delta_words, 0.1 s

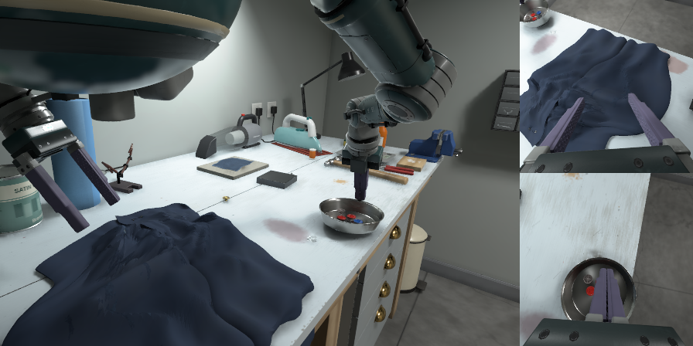R 257 282 756, 19 91 36, 88 0 -47, 0. L -233 207 451, 56 83 -2, -6 1 -100, 80. Camera 352, 1 30 95, 100 -4 0

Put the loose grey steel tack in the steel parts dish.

R down 2
